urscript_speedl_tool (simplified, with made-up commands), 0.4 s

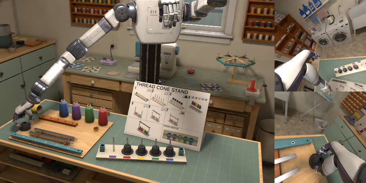R -613 802 1345, 0 100 0, -94 0 -33, 35, tips 16 21 124, 24 72 125, 6 71 125, -10 40 66, -22 39 60. L 120 206 1220, 0 100 0, -17 0 99, 96, tips 15 12 123, 21 -106 124, 4 -106 125, -13 -107 122, -28 -104 102. Base. Camera 840, 1 40 92, 100 -2 0

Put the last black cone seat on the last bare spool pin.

right: speedl(in_tool([0.000, 0.000, 0.000, 0.00, 0.00, 0.00]), a=5)
right: rq_move(175)
right: set_thumb([0.000, 0.006, -0.002])
right: set_index([0.000, -0.003, -0.001])
right: set_middle([-0.001, -0.004, 0.000])
right: set_ring([0.000, 0.000, 0.000])
right: set_little([0.000, 0.000, 0.000])
left: speedl(in_tool([0.000, 0.000, 0.000, 0.00, 0.00, 0.00]), a=5)
left: rq_move(0)
left: set_thumb([0.000, 0.000, 0.000])
left: set_index([0.000, 0.000, 0.000])
left: set_middle([0.000, 0.000, 0.000])
left: set_ring([0.000, 0.000, 0.000])
left: set_little([0.000, 0.000, 0.000])
set_base([0.000, 0.000, 0.000])
